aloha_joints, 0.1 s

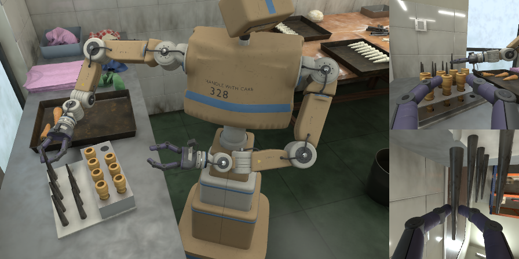R joints 45 93 -94 90 41 10 0, 457 -588 148, 98 13 -18, -13 99 0, 7, tips 0 -11 146, 0 13 146. L joints 44 -1 -80 80 5 6 135, 366 -239 169, 23 -96 14, -97 -22 6, 37, tips 0 27 146, 0 -27 147. Torso joints 494. Base. Camera 1025 70 863, -75 -19 -63, -24 97 0
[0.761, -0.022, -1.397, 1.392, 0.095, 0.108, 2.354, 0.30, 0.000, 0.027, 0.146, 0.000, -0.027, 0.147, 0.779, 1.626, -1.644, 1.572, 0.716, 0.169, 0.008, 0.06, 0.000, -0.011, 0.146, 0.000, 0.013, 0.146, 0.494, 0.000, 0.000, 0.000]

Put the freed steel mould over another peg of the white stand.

[0.761, -0.022, -1.397, 1.391, 0.095, 0.108, 2.354, 0.30, 0.000, 0.028, 0.146, 0.000, -0.027, 0.147, 0.763, 1.597, -1.660, 1.534, 0.747, 0.176, 0.029, 0.00, 0.000, -0.005, 0.144, 0.000, 0.004, 0.143, 0.494, 0.000, 0.000, 0.000]
